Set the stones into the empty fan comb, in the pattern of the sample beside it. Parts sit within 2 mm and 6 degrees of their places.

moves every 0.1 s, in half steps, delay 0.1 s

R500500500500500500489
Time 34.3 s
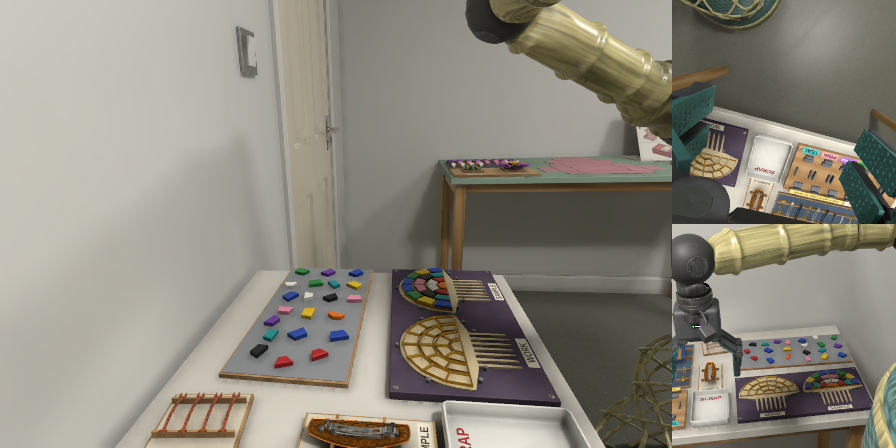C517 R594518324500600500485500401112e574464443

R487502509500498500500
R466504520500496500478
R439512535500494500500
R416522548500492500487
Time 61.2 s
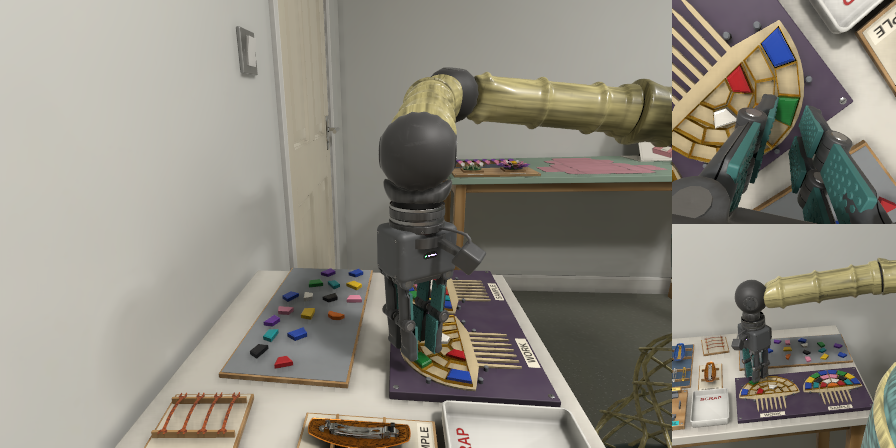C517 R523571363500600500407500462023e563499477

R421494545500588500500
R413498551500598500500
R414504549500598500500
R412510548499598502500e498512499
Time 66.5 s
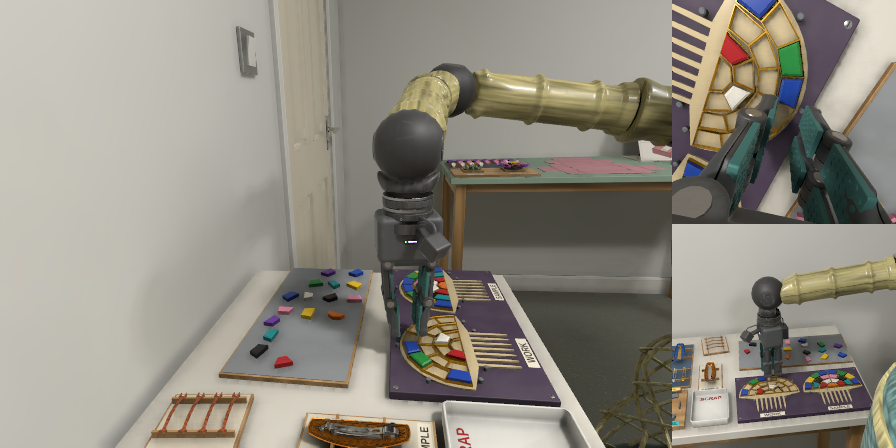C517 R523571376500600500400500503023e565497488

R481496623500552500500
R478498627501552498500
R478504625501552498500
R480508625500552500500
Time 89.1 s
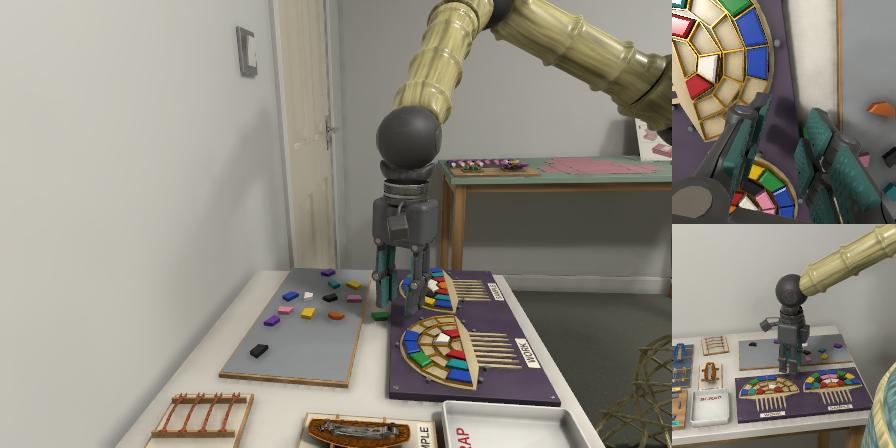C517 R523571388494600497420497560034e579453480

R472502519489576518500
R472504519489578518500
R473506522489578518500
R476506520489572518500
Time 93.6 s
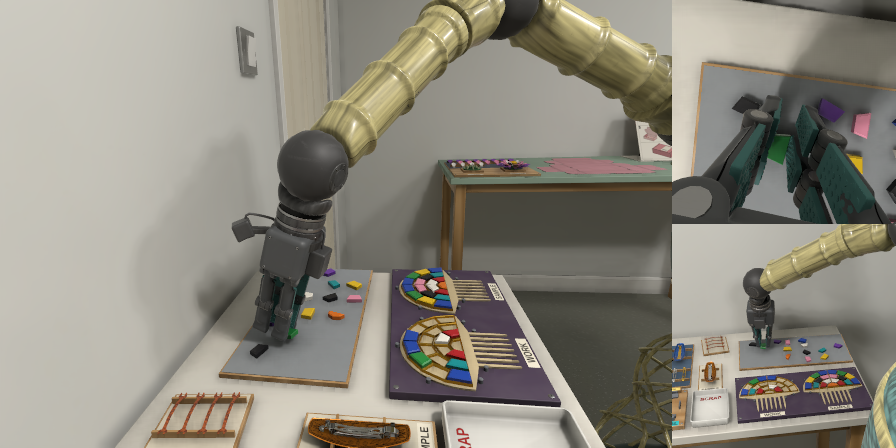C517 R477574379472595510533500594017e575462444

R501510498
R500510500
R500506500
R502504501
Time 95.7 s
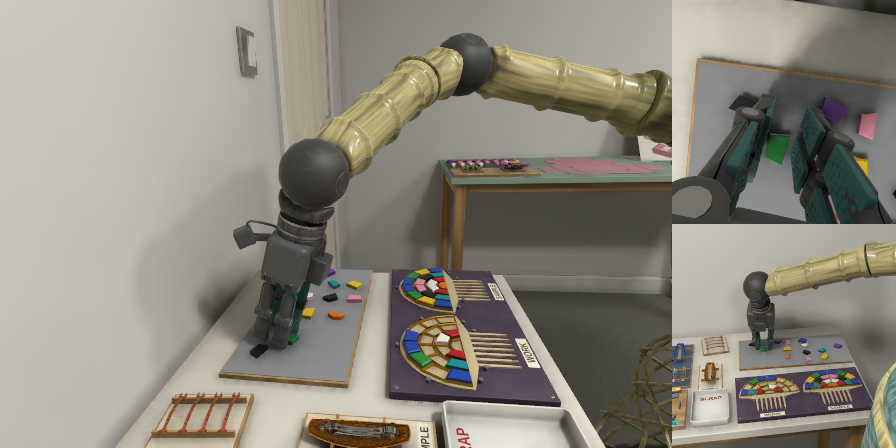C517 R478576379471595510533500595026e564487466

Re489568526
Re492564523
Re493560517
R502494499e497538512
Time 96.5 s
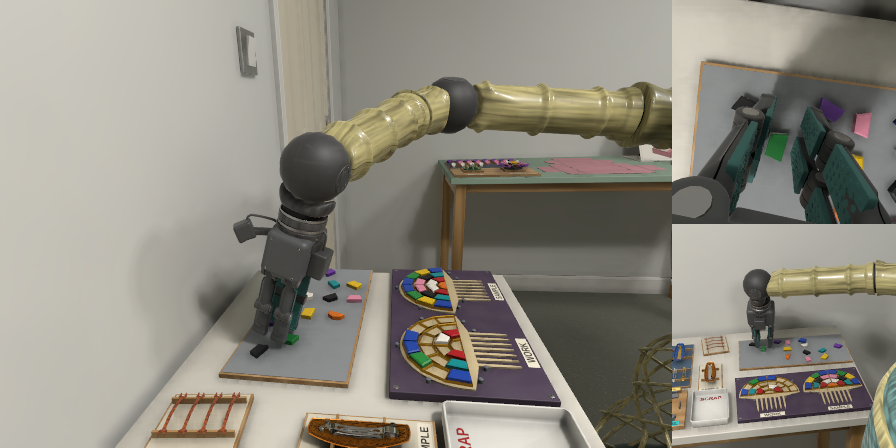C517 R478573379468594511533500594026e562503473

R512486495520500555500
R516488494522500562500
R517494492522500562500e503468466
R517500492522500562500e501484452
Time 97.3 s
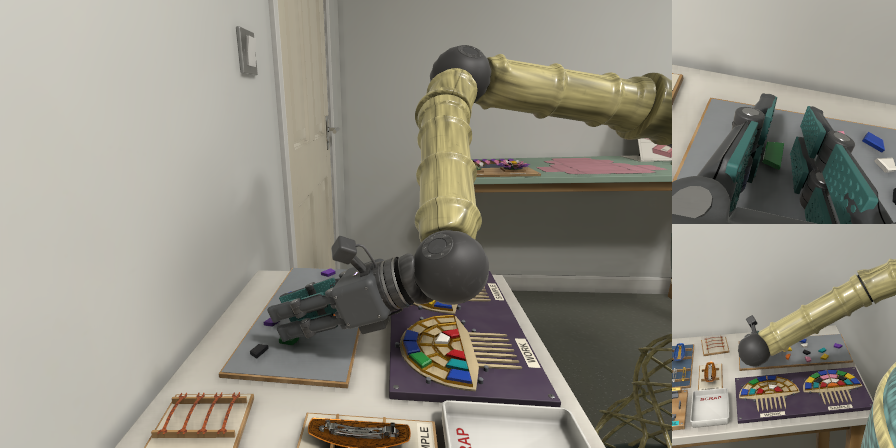C517 R484571377411536529532501595026e563491461

hold
hold
R500500500
hold
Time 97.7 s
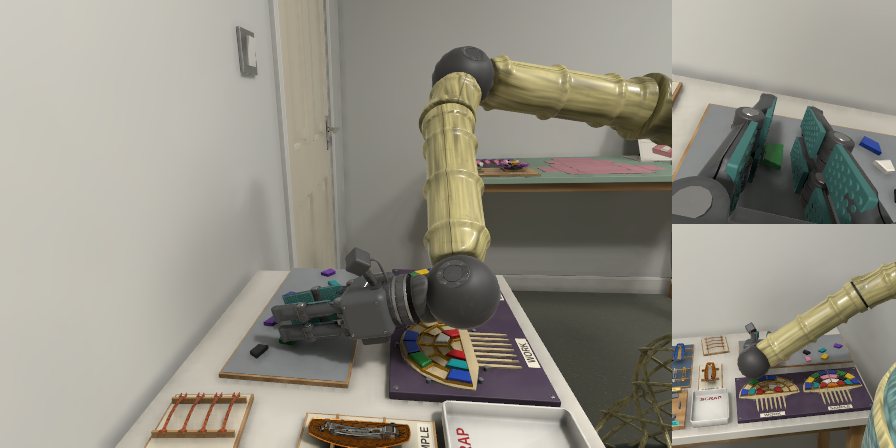C517 R484571377409528531532501595026e563492458

hold
R502504499
R503508497
R501512498
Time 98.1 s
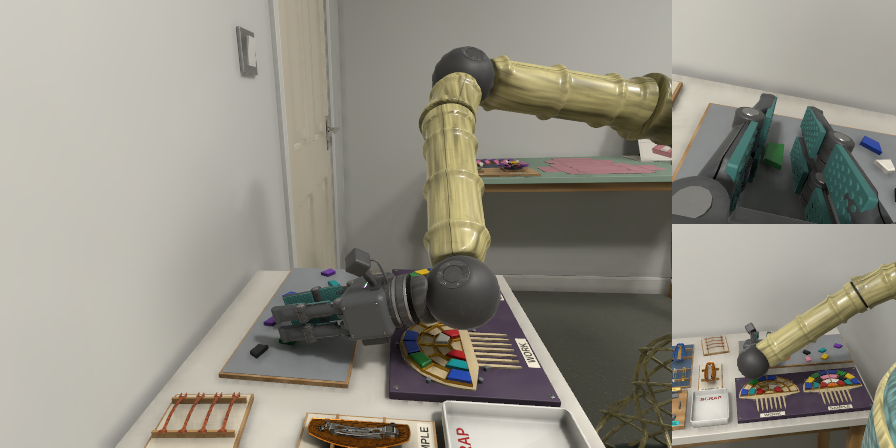C517 R484572377409528531533501595026e563492458

R500512500
R500510500
R500508500
hold
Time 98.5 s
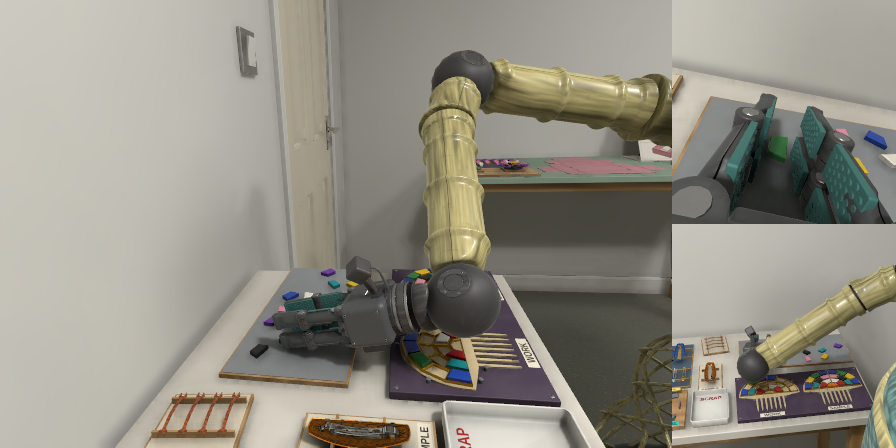C517 R484574376409528531533501595026e563494457

R502502501502500501487
hold
hold
hold
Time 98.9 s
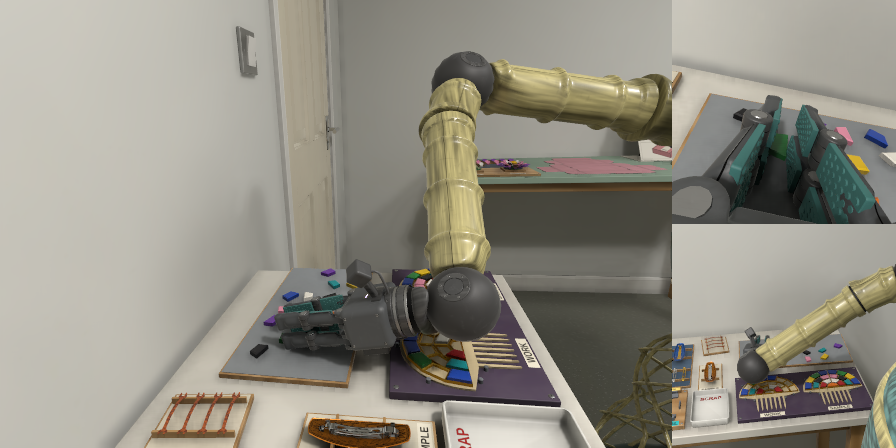C517 R484575376409527531533500595017e563494457

R501498498
R501492498
R500488500
R500482500
R500480500499500498500
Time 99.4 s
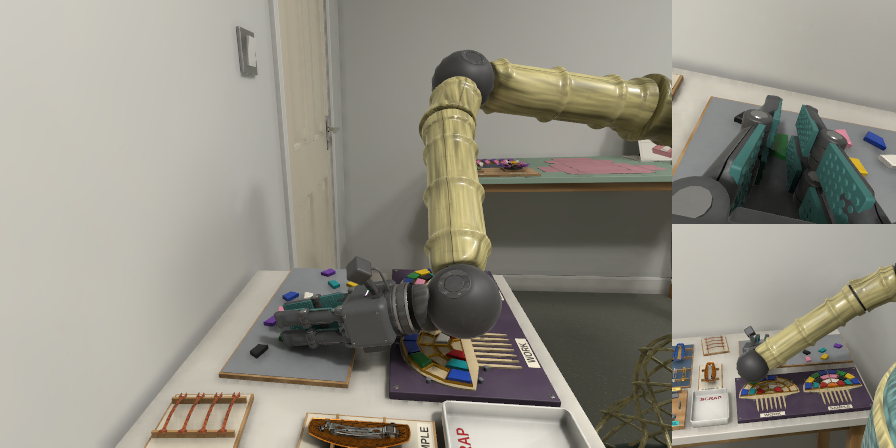C517 R484573376409527531533500595017e563494457

R502482501495502486500
R502486501491504471500
R504486501486504453500
R504488499481504439500
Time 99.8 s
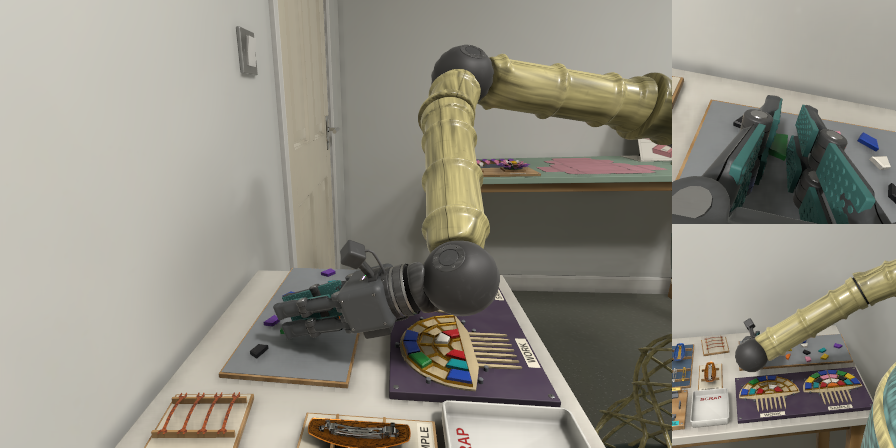C517 R485570376413538532534499594017e563491461

R506490500481504435500
R506496500479504432500
R506502500479504432500
R506506500479504432500
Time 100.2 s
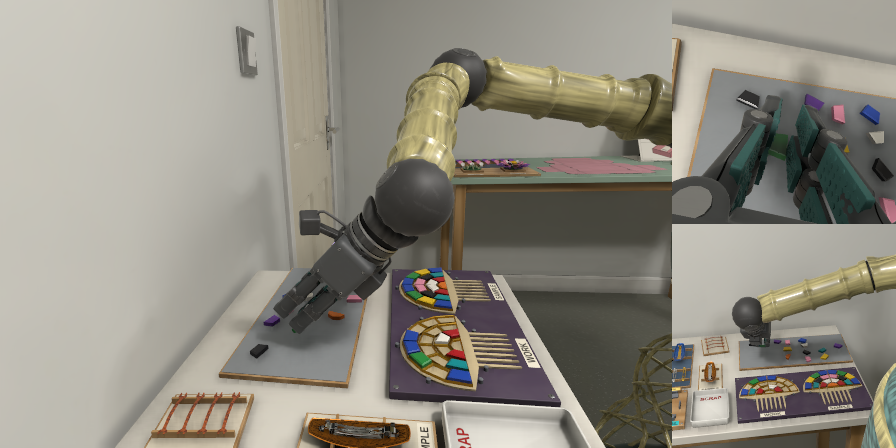C517 R486568376442577527536495593017e563492469

R506510500481506433500
R508514500481506433500
R511518499481504433500
R511520499481504435500
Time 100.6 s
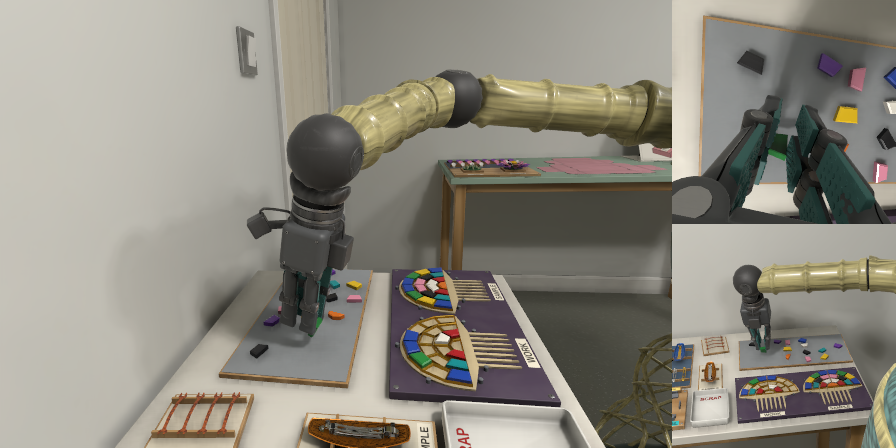C517 R488570376488598516535490593017e562503467

R509518498485504450500
R507514498491504466500
R506506500497502482500
hold
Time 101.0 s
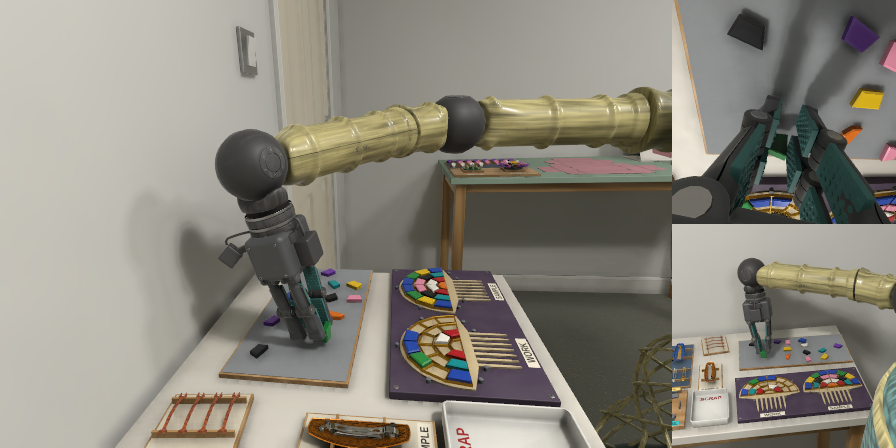C517 R489573376527596504533487593017e561514458

hold
hold
hold
R500504500500498500500
R500508500501498498500
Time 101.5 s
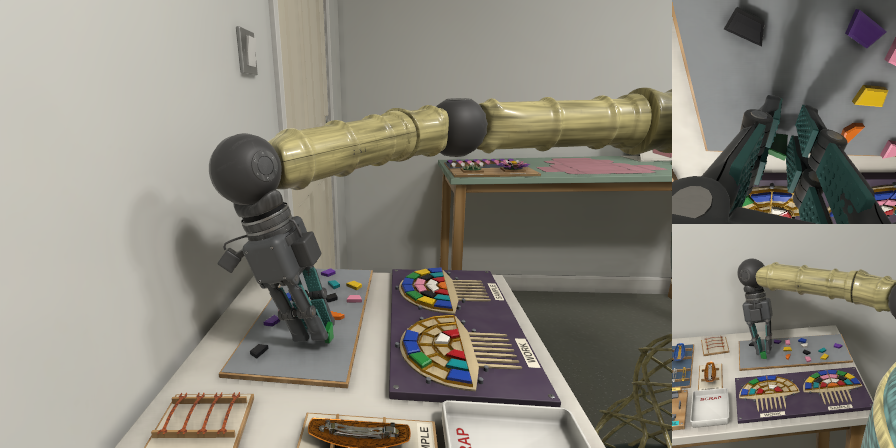C517 R490574376529596504533486593017e561515457

R500508500
R501506498
hold
R501500498500500500510
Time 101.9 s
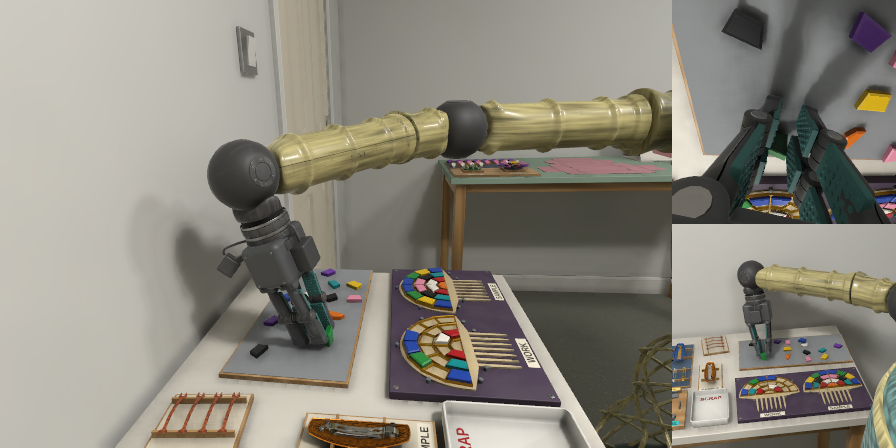C517 R490575376530595504532486594017e561516456

R500500500500500500506
hold
hold
hold
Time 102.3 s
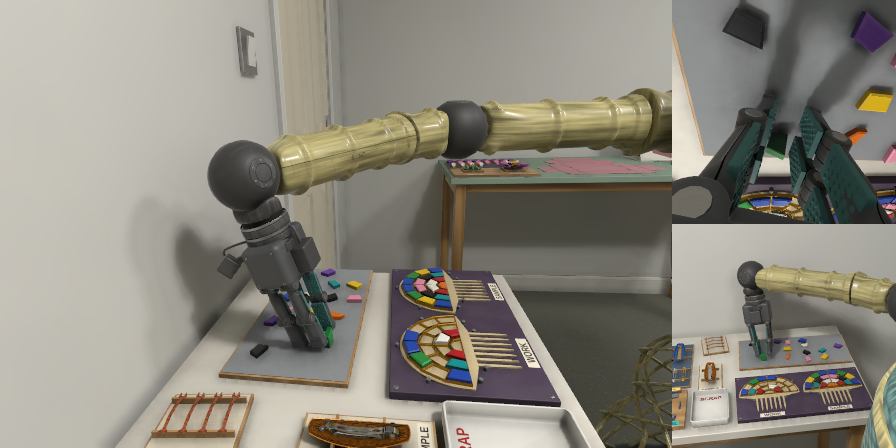C517 R490575376530595504532486594023e561516455

R500492500
R500482500
R500472500
R504468499499500502500
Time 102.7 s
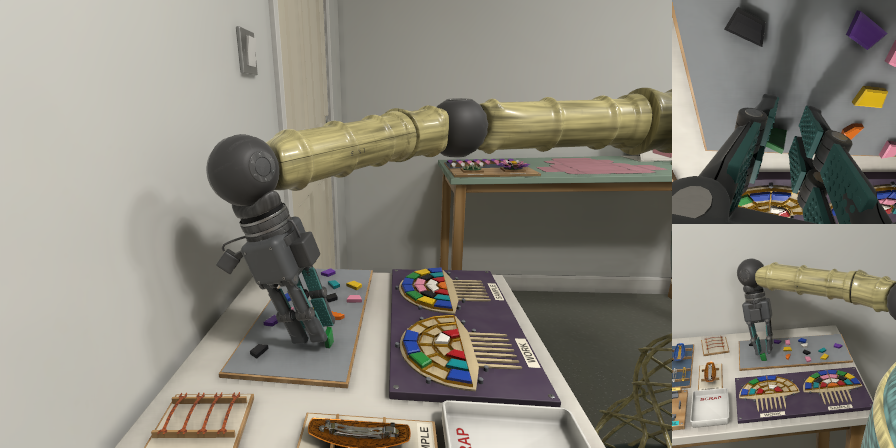C517 R490573376530595504532486594023e561515456

R519476499499500510500
R538488498499498520500
R550494499497498526500e504482592
R556496499494498529500e506484593
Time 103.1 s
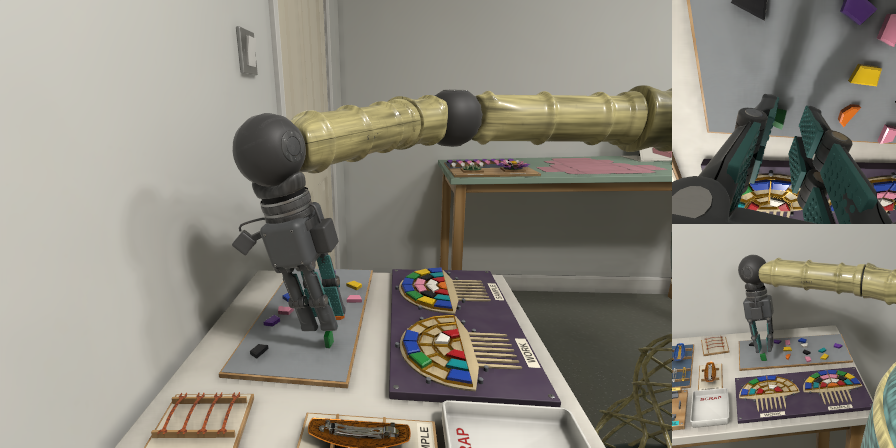C517 R495569376519598504532490594023e561510464

R554504498495498528500e508490583
R548508499496500522500
R530514498497500512500
R513520497
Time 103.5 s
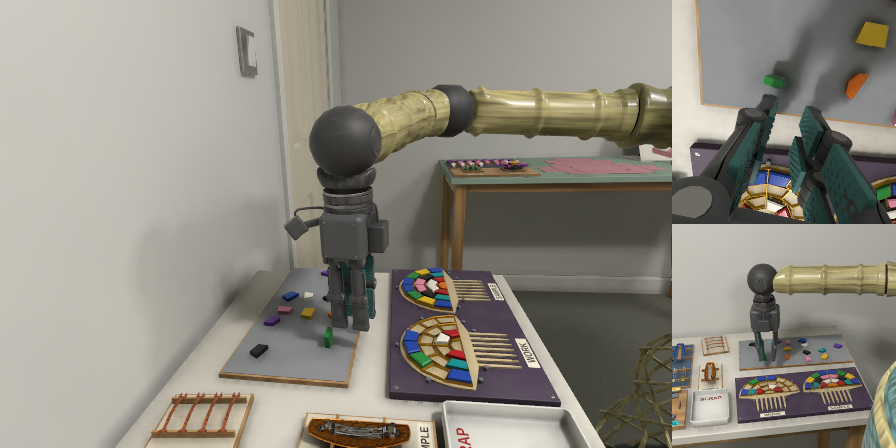C517 R506570375500600501533499594023e562507481

R502518499
R501512498
hold
hold
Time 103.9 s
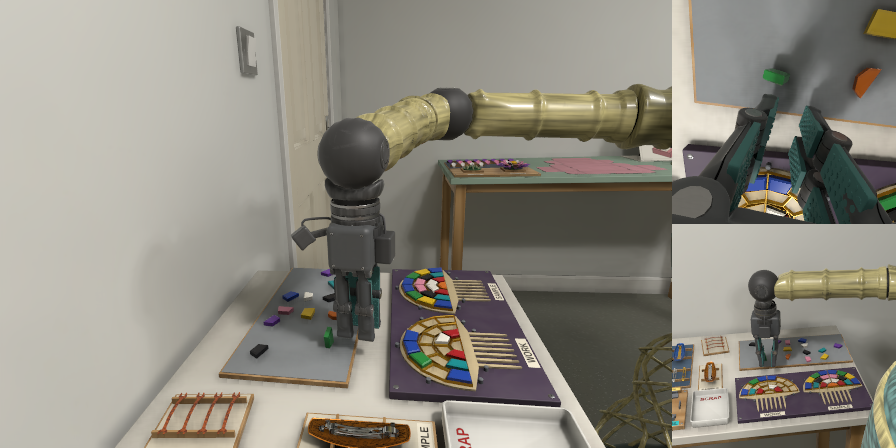C517 R507573375500600500533500595023e562509482

hold
R493502502
R486504505
R486504505
R489502503499500502500
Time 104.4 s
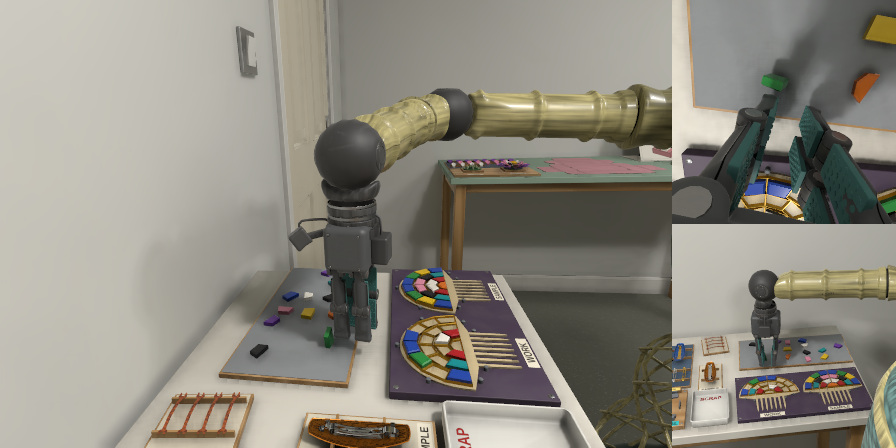C517 R505573376501600500533500594023e562509482

R491500504
R493498504
R491498504
R489498503500498500500
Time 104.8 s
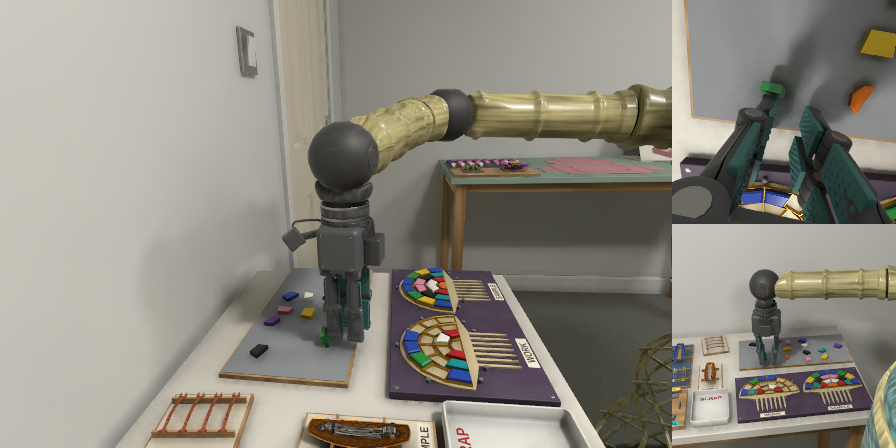C517 R503574376500600500533500594023e562510482

R482496497500488500500
R475496493500476500500
R472502490500472500500
R475506491500476500500
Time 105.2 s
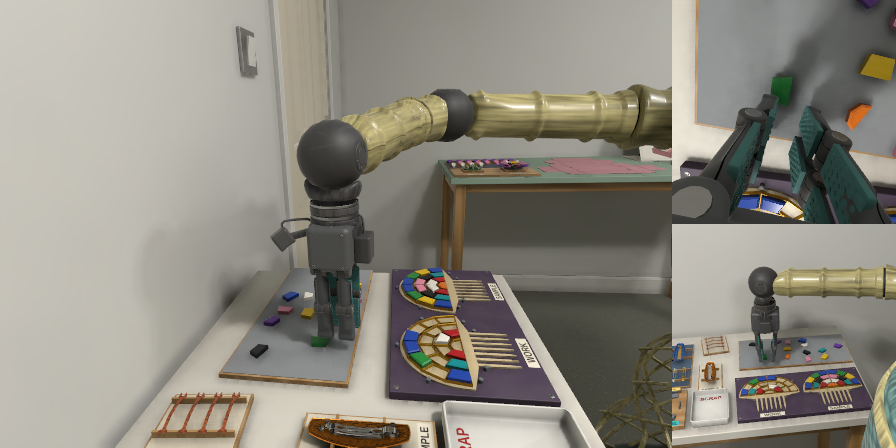C517 R499573376500600500524500597023e562510479

R486506496500486500500
hold
hold
R501498498
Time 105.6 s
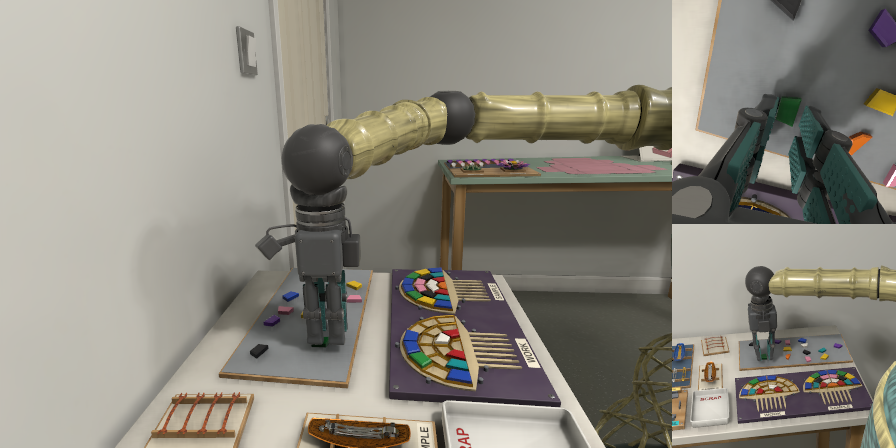C517 R496574375501600500513500599023e562511476

hold
hold
R502506501500498500500
R502514501
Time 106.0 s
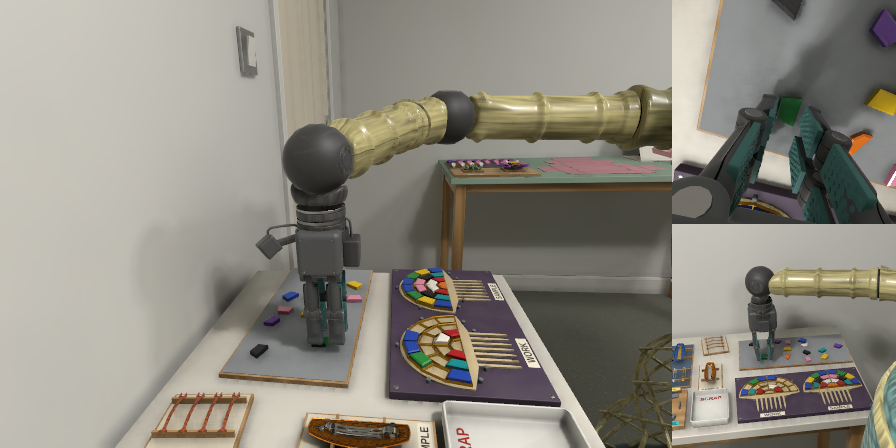C517 R496574375500600500513500599023e561511476

R502516501
R500510500
R500504500
R501502498499500502491
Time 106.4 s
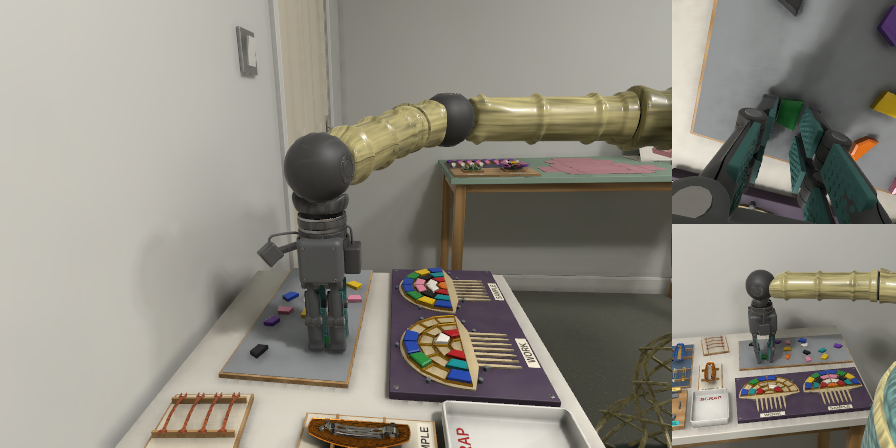C517 R496577375500600500512500599023e561512476

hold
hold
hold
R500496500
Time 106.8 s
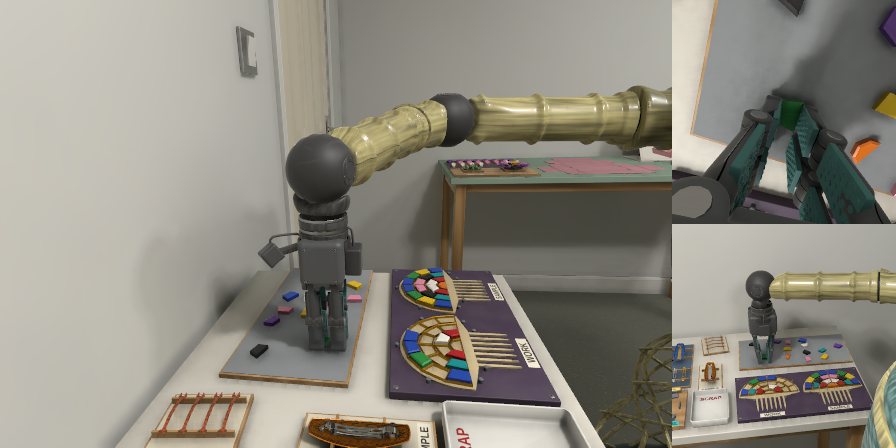C517 R496577375500600500512501599017e561512476

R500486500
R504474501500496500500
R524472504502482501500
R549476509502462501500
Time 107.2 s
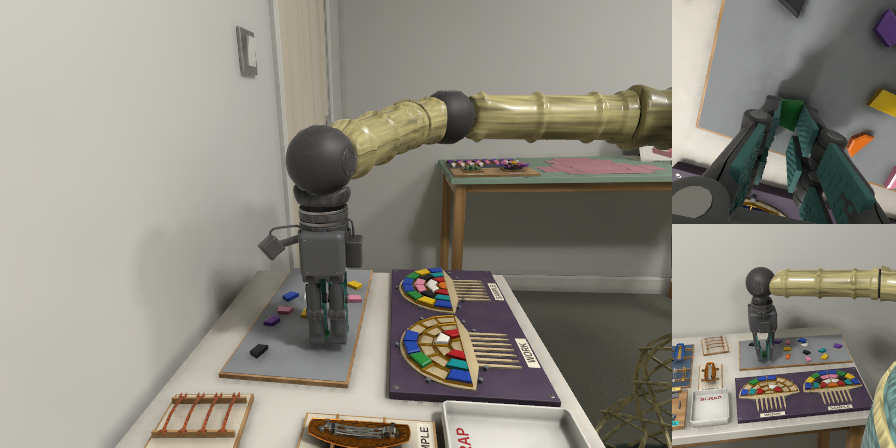C517 R497574375499600500509500600017e562510477

R577482515501440498500e509492552
R600486519501420498500e511502565
R611494520501412498500
R607502519501416496500
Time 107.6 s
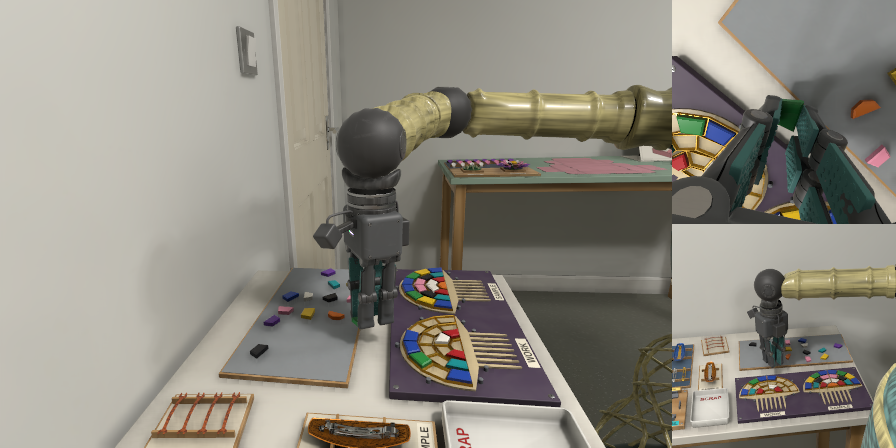C517 R514570379498600500461499592017e563508488

R583510514501434496500
R556514509501456498500
R530510504499476498500
hold
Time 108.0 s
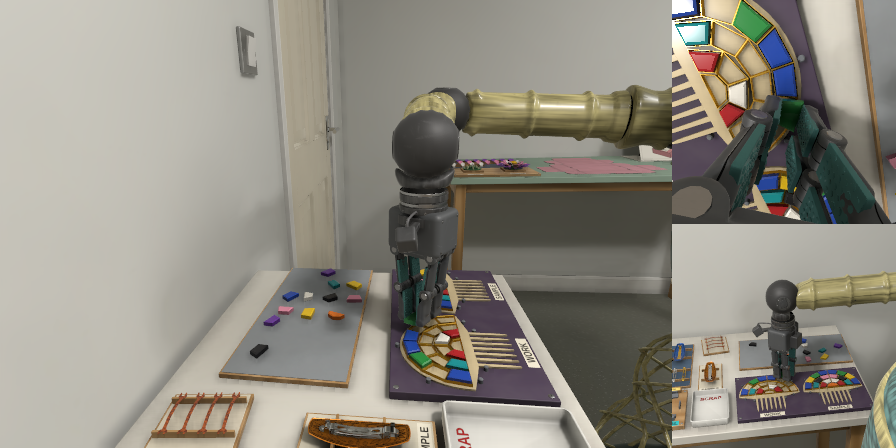C517 R530572382499600500426499568017e565508497

hold
hold
R501506498
R498512499
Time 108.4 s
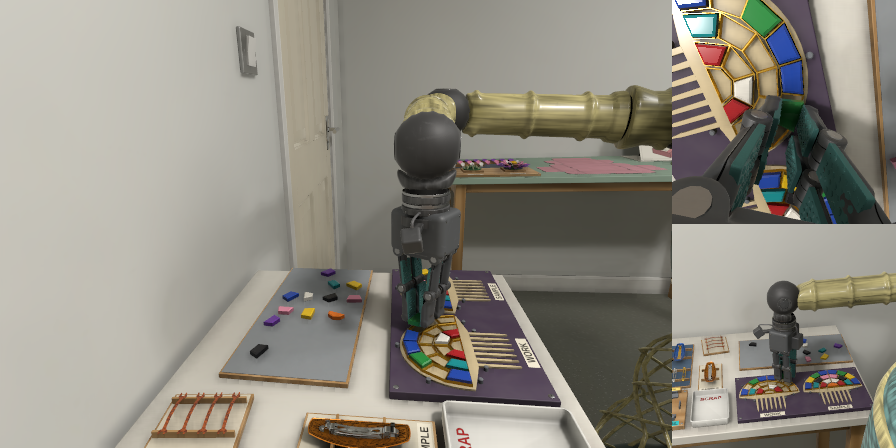C517 R530572382500600500426500567017e566509498

R498514499
R500510500
hold
R500502500502500501510
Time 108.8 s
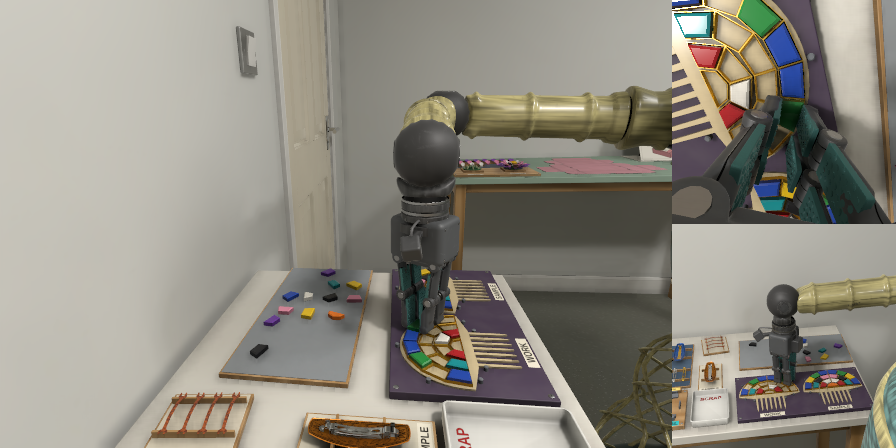C517 R530575382500600500426500567017e565510498

R500500500502500501504
R500498500
R500488500
R497478503500502500500
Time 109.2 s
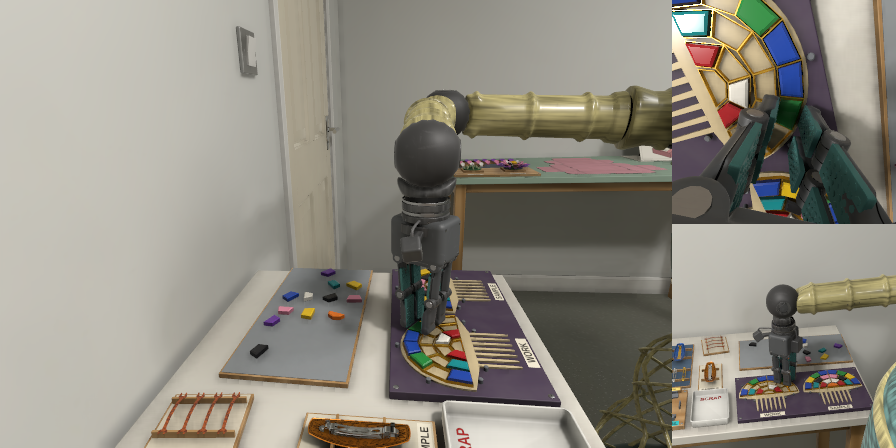C517 R530574382500600500426500567021e565510497

R485476517500518500500
R468482535500536500500e508498525
R447490558498558499500
R432498573500576500500
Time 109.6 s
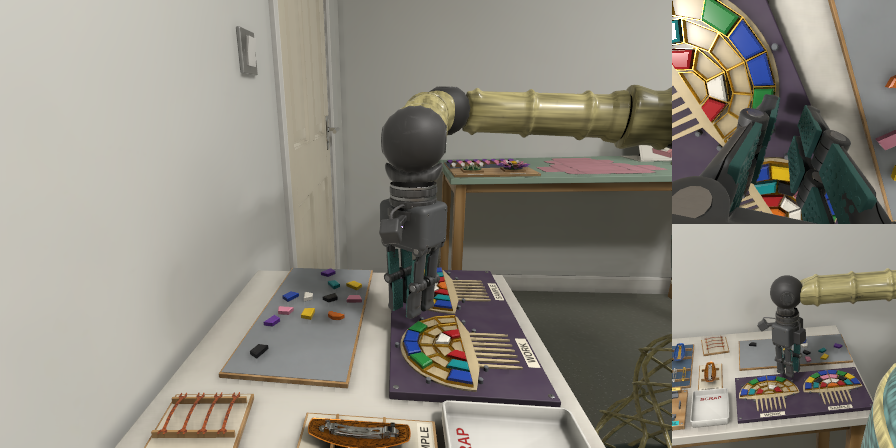C517 R525570387500600500439500579021e566508500

R424506581500584500500
R427514577500580500500
R444520561500562500500e508514525
R462518541502542501500
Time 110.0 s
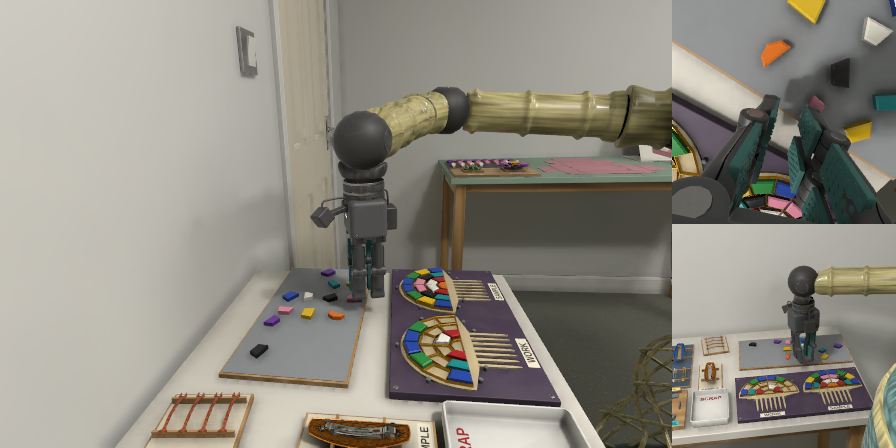C517 R510572403501600500494500600021e569508508

R483510518501522502500
R495502505
hold
hold
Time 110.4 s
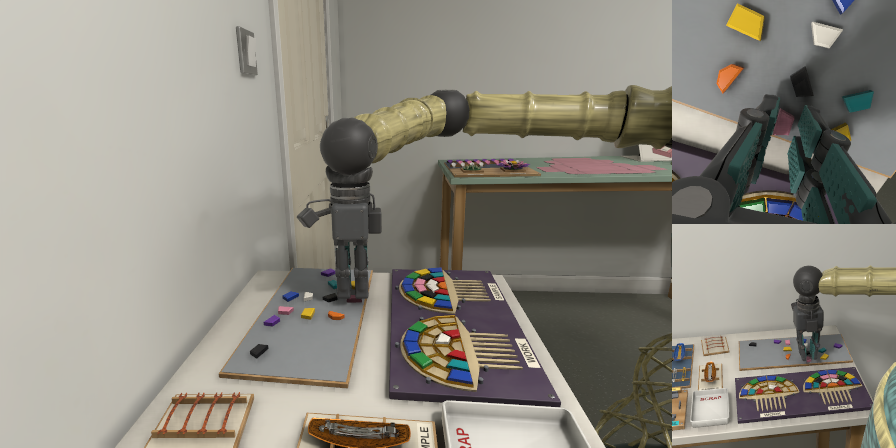C517 R506574407500600500508500600021e569510510

R502508499500498500500
R502516499
R500516500
R500510500
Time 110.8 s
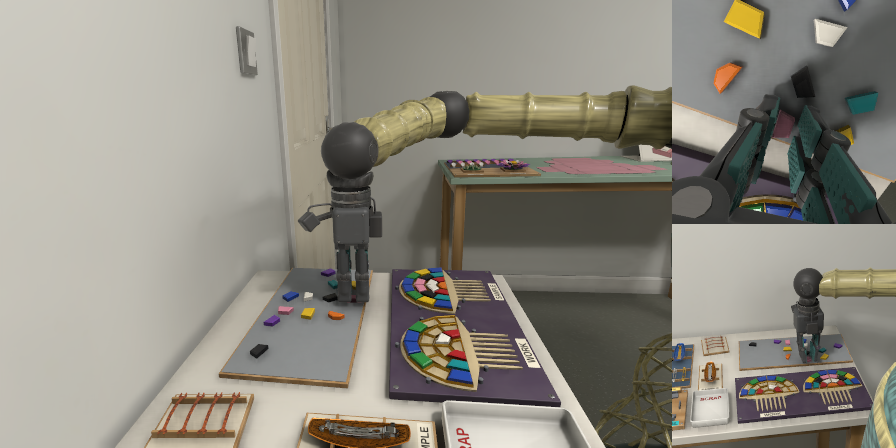C517 R506576407500600500508500600021e569510510

R500504500
R500500500500498500490
hold
R500500500500500500500
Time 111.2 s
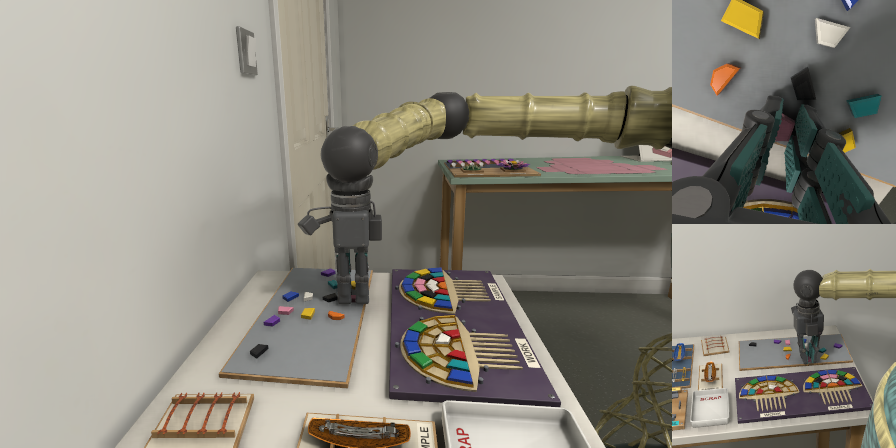C517 R506577407500600500507500600015e569511510

hold
R500498500
R501486498
R502474494500504500500
R512472478500520500500
R524480459500540500500
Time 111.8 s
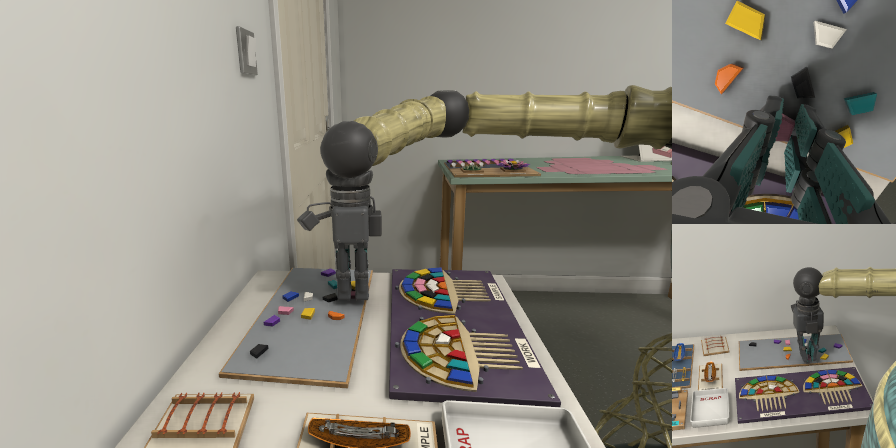C517 R506574407500600500508500600015e569509510

R536486435500560500500e487492463
R545486419500576500500e484492452
R550488410500584500500
R548492409500586500500
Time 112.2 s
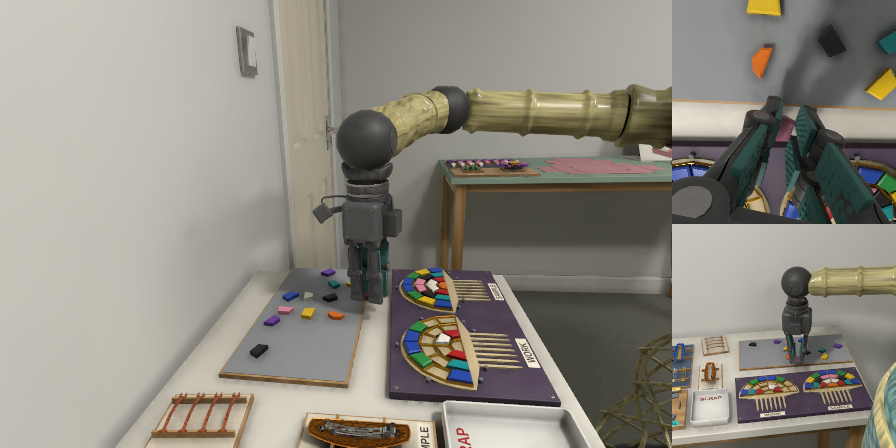C517 R513571394500600500548500588015e567507503

R550502410500586500500
R549506412500586500500
R544508421498578499500e487504441
R533510439498560499500e491508456
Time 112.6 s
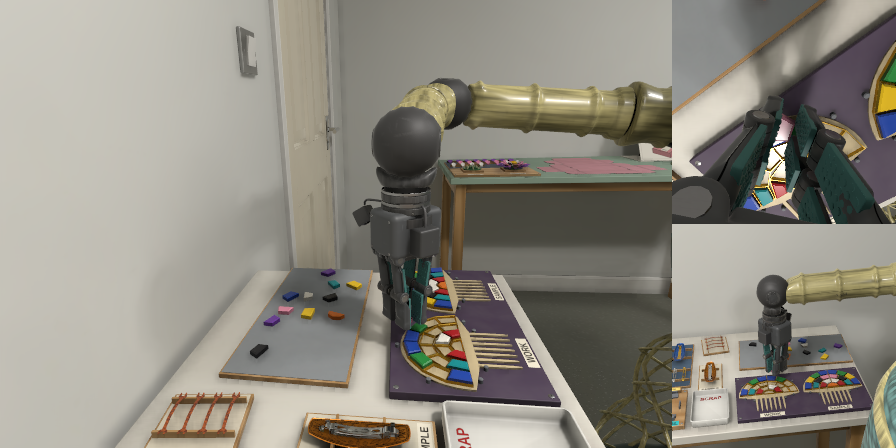C517 R524570375499600501591500542015e564503489

R520510464498536499500
R508504486500516500500
hold
hold
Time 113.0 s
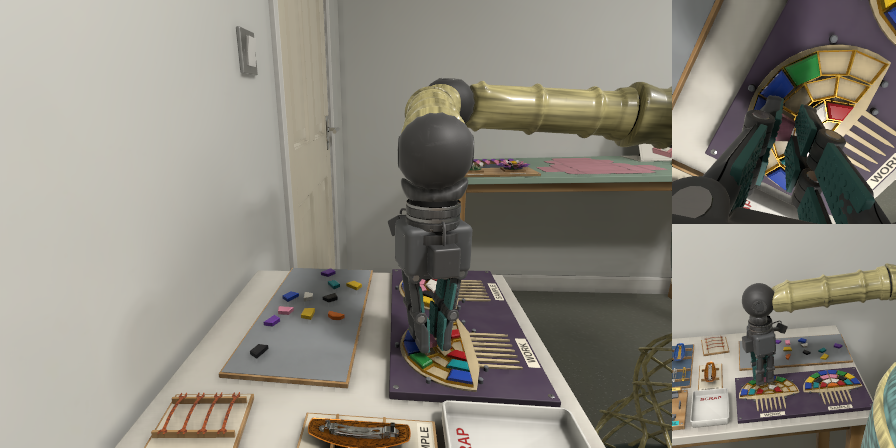C517 R529572366500600500599500512015e563504482

hold
hold
R500502500
R500506500500502500500
R500508500
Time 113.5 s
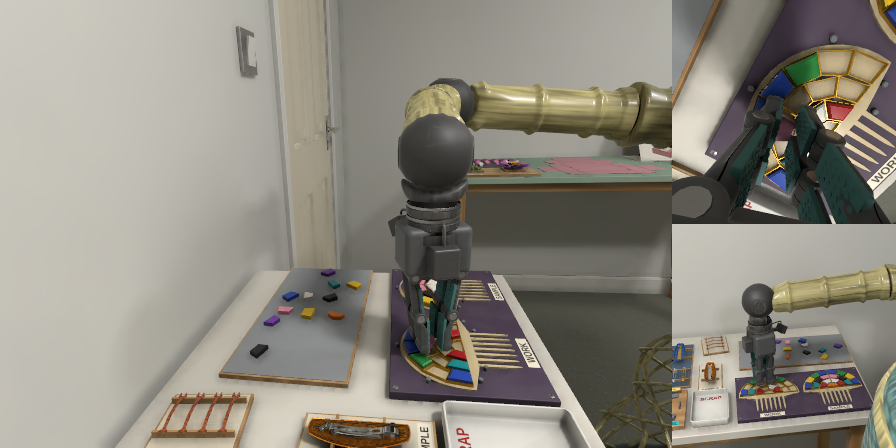C517 R529572366500600500599500512015e563504482

R500506500
R500504500
R502502501500500500510
R502500501500500500509
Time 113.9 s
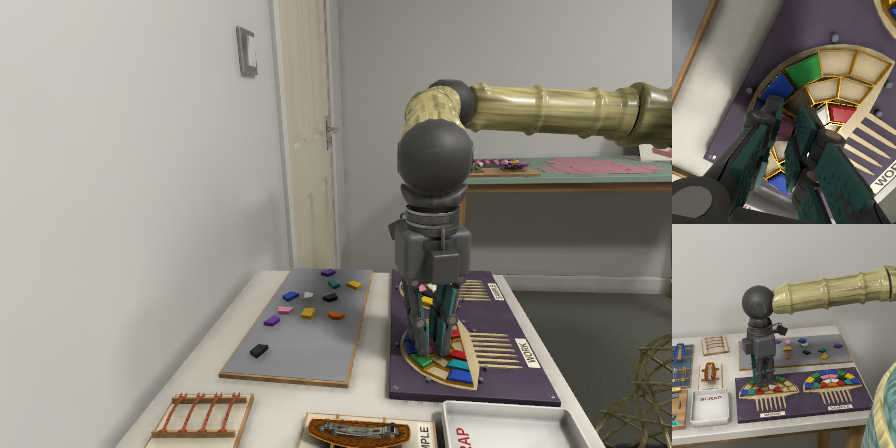C517 R529574366500600500599500511015e563505482

R500500500
hold
R500498500
R500488500
